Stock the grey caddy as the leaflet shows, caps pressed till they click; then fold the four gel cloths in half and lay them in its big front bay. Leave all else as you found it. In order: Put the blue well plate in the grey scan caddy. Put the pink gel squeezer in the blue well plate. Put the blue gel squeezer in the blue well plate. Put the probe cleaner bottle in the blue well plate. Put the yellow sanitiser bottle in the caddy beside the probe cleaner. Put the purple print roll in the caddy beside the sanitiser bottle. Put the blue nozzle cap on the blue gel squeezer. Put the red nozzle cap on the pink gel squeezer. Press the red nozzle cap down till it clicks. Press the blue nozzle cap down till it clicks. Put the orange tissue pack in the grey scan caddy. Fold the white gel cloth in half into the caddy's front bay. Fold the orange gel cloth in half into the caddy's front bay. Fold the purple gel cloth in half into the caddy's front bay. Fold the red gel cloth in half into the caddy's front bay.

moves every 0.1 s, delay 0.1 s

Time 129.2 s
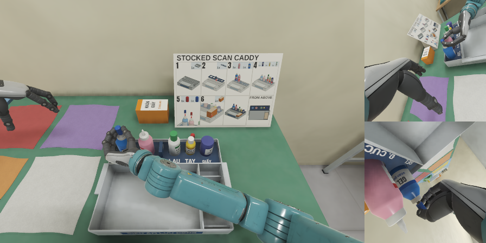C549 R449603329470495595409531473012t515530624i521560624m505555625e552605267 L393588332500600500423500436096t515508624i521398625m504398625e364543249 E500549

R500504500
R500504500
R500505501
R501505501
R500500500500500500500
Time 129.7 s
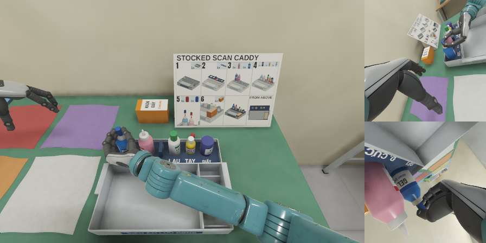C549 R449604330470495595409531472012t515530624i521560624m505555625e552606266 L393588332500600500423500436096t515508624i521398625m504398625e363543249 E500549

hold
R500500501500500499500
hold
hold
hold
Rt499510498i500499500m500492496
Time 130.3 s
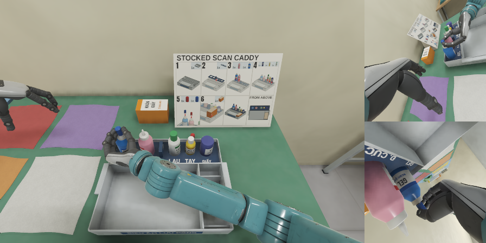C549 R449604330469495595409531472012t515530624i521560624m505555625e552605267 L393588332500600500423500436096t515508624i521398625m504398625e364543249 E500549

R501501500t500504499m500496498
Rt500499500i500500499m501500500
Ri500501500m500501500
Rt500499500i500502500m500502500
Rt500498500i500503501m500502500
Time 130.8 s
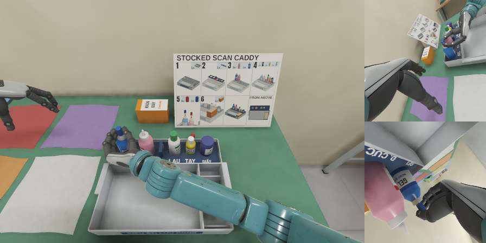C549 R449604329470495595409531472015t515528624i521561624m505556626e552605267 L393588332500600500423500436096t515508624i521398625m504398625e364543249 E500549

Rt500497500i500504501m500503500
hold
Rt500500499i501504500
Rt500501500i501504500
hold
R500500500t500496500i501511501m500509500
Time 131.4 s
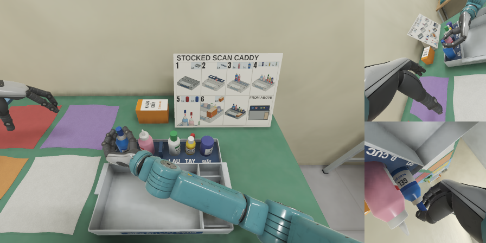C549 R449604330470495595409531473021t515526624i521564624m505560626e552605267 L393588332500600500423500436096t515508624i521398625m504398625e364543249 E500549

R500499500t500501500i501508501m500507499
R500498501t500496500i500512501m500511500
R500497500t500492500i500509501m500512500
Ri499505500
R499499500i500499500
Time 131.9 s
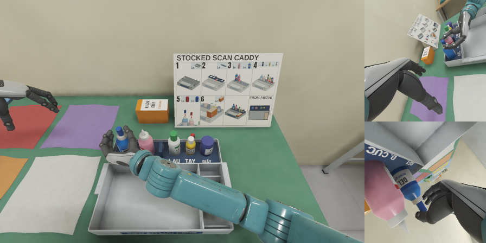C549 R449603330470495595409531472038t515522624i522578625m504572626e552605267 L393588332500600500423500436096t515508624i521398625m504398625e364543249 E500549

hold
Ri500498500
hold
hold
R501490496t500499500i500501500
R503479493499500500500t500498500i500502500m500502500
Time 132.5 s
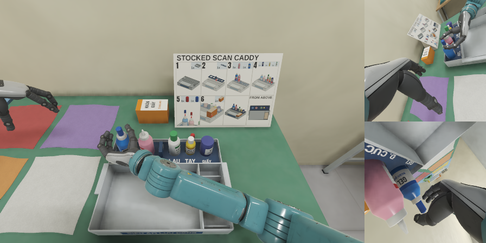C549 R449603329470495595409531473046t515517624i521577625m504578625e552605267 L393588332500600500423500436096t515508624i521398625m504398625e364543249 E500549

R508470493496501500500
R512467495493503500500t500498500
R516474499490504501500
R519485504487505501500i500501500
R521492508486506501500t500499500
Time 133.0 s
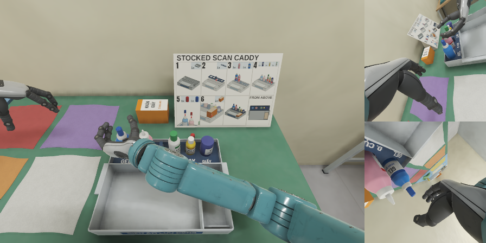C549 R455590327473507596408527473050t515514624i521579625m504580625e554602272 L393588332500600500423500436096t515508624i521398625m504398625e364543249 E500549

R521495509485506502500m500501500
R520496509485506502500
R520495509485506501500t500499500
R520495509485506501500
R521496509485506501500i500501500
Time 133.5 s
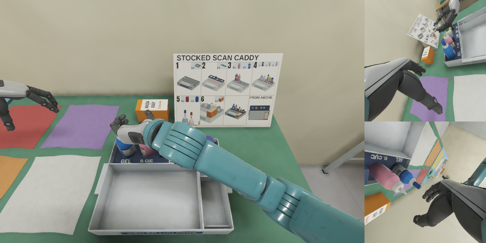C549 R468588332484535592404517477052t515513624i521580625m504580625e557599277 L393588332500600500423500436096t515508624i521398625m504398625e364543249 E500549

R521496509486506501500e507491511
R520496510486506501500e511486516
R520496510485506502500e514483518
R519497510485505502500t500499500m500501500e515482517
R519499510485505501500e515482516
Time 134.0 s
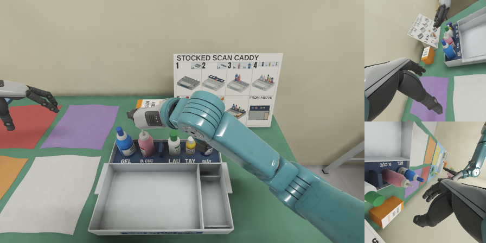C549 R478587336491556583402509483052t515513624i521581625m504580625e561594283 L393588332500600500423500436096t515508624i521398625m504398625e364543249 E500549

R518500510485506501500e515481515
R517500510485506501500e515481514
R517501510485506501500e514482512
R517502510485506501500e510487509
R516503511485505502500
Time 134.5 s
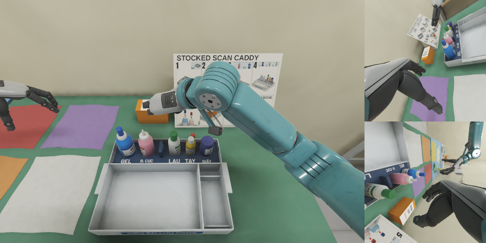C549 R488588340497576565400504492053t515512624i521581625m504581625e569584290 L393588332500600500423500436096t515508624i521398625m504398625e364543249 E500549

R515504511485505502500
R515504511485506501500
R515504510486506501500
R514505510486505501500
R514506511485505501500
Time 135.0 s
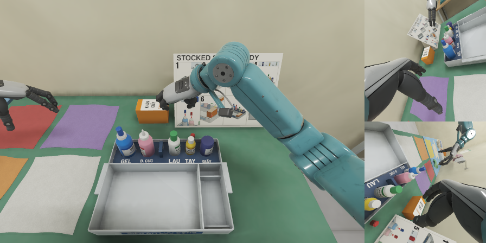C549 R496590345500591542400500501053t515512624i521581625m504581625e571580292 L393588332500600500423500436096t515508624i521398625m504398625e364543249 E500549

R514506511485506501500
R515507511485506501500
R515509511486506501500
R515512511486506501500
R514517510486505501500
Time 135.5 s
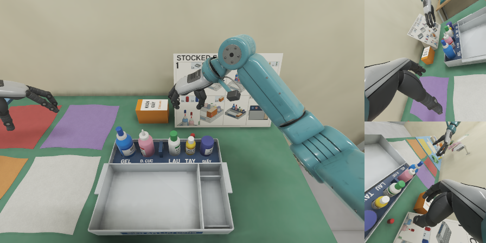C549 R504594350501599516401499512053t515512624i521581625m504581625e571577295 L393588332500600500423500436096t515508624i521398625m504398625e364543249 E500549

R512528509488504501500
R509538507491504501500
R505544504
R502544501499501500500
R500540499
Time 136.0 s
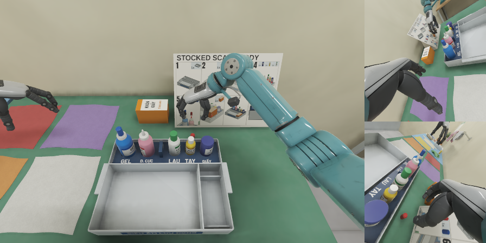C549 R508612352499600499402500518053t515512624i521581625m504581625e569579293 L393588332500600500423500436096t515508624i521398625m504398625e363543249 E500549

R500534500
R500525500
R500517500
R500508500
hold
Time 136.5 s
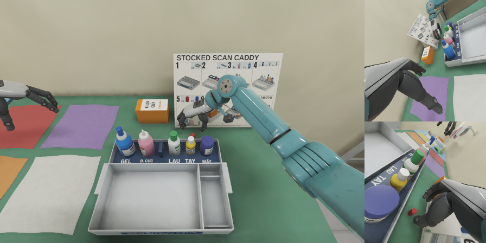C549 R509626352500600500402500519053t515512624i521581625m504581625e568585290 L393588332500600500423500436096t515508624i521398625m504398625e364543249 E500549

hold
R500500500
R500502500
R500504499t500501500m500499500
R500505499
R500506499
R500506500500499500500t500501500i500499500m500499500
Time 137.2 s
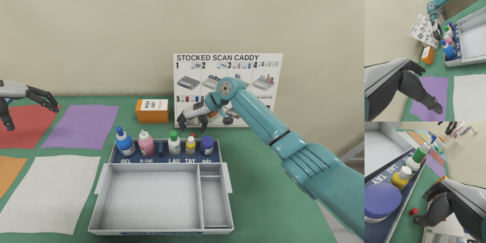C549 R509628352500600500402500519052t515513624i521581625m504581625e567586289 L393588332500600500423500436096t515508624i521398625m504398625e364543249 E500549

R500506500
R500505500t500501500
R499505499
R500505499
R500505499
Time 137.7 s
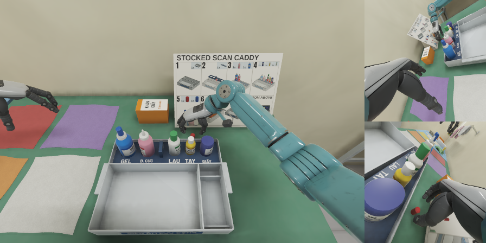C549 R508631352500600500402500518051t515514624i521580625m504580625e567586289 L393588332500600500423500436096t515508624i521398625m504398625e364543249 E500549

R500505500
R500506500
R500506500
R500506500
R500506500
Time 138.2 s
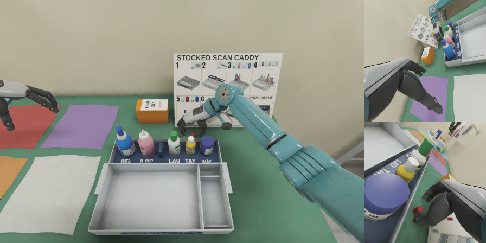C549 R508634352500600500402500518051t515514624i521580625m504580625e566587289 L393588332500600500423500436096t515508624i521398625m504398625e364543249 E500549

R500506500
R500506500
R500506500
R500506500
R500505500
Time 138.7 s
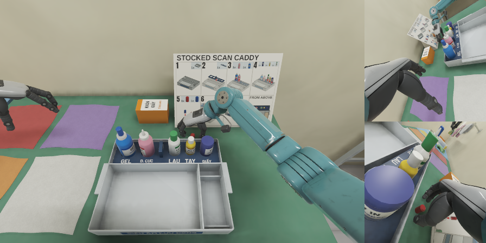C549 R508637352500600500402500518051t515514624i521580625m504580625e566587288 L393588332500600500423500436096t515508624i521398625m504398625e364543249 E500549

R500505500
R500504500
hold
hold
Rt500501500i500499500m500498500
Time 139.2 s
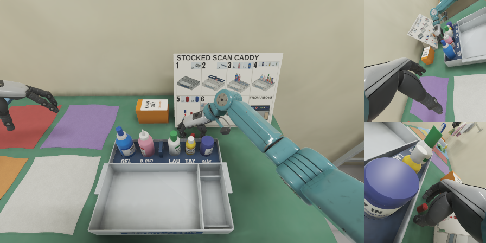C549 R508639352500600500402500518051t515514624i521580625m504580625e565588288 L393588332500600500423500436096t515508624i521398625m504398625e364543249 E500549

Rt500507500i500493500m500492500
Rt500508500i500492500
Rt500504500i500498500m500499500
Rt500499500i500499500m500499500
Rt500503500i500496500m500495500
Rt500504500
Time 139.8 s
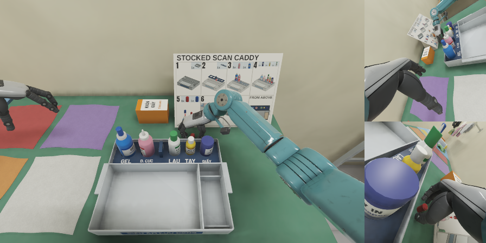C549 R508639352500600500402500518039t515520624i521574625m504574626e565588288 L393588332500600500423500436096t515508624i521398625m504398625e364543249 E500549

Rt500505500i500496500
Rt500502500i500499500
Rt500507499i500496499m500497499
Rt500503500i500497500m500498500
Rt500504500i500497500m500495500
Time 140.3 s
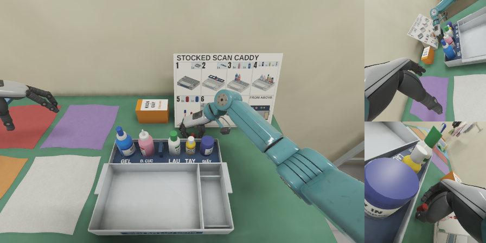C549 R508639352500600500402500518028t515525624i521568625m505568625e565588288 L393588332500600500423500436096t515508624i521398625m504398625e364543249 E500549

Rt500503500i500497500
Rt500504500i500496500m500495500
Rt500504500m500495500
Rt500503500i500497500m500495500
Rt500504500i500496500m500495500
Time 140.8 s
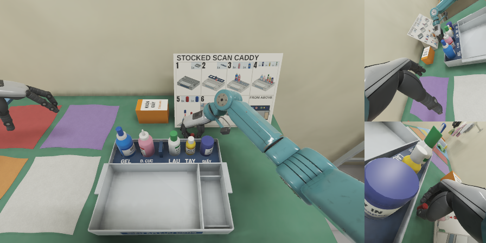C549 R508639352500600500402500518016t515531624i521563625m505561625e565588288 L393588332500600500423500436096t515508624i521398625m504398625e364543249 E500549

Rt500499500m499500500
Ri500496500
Ri500496500
Ri500496500
Ri500496500
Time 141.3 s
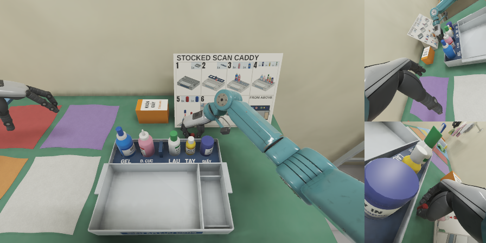C549 R508639352500600500402500518013t515531624i521558625m504560626e565588288 L393588332500600500423500436096t515508624i521398625m504398625e364543249 E500549

Ri500495500
Rt500505499i500499499m501498499
Rt500508498i499498498m501497499
hold
Ri499497499
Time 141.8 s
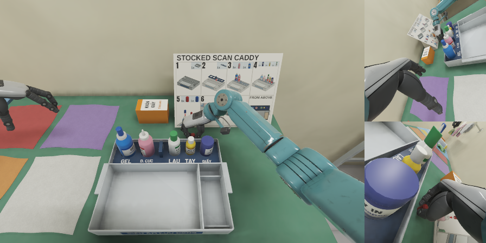C549 R508639352500600500402500518010t515532624i521555625m504559625e565588288 L393588332500600500423500436096t515508624i521398625m504398625e364543249 E500549

Rt501507499i500495499m500497499
Rt501508498i500495498
Ri500494498m500496498
hold
Rt500508498
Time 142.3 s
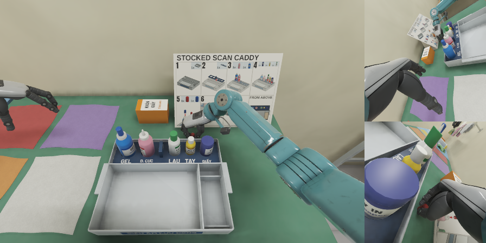C549 R508639352500600500402500518009t515533624i521555625m504558625e565588288 L393588332500600500423500436096t515508624i521398625m504398625e364543249 E500549

hold
hold
R500490500
R500480500
R500469501
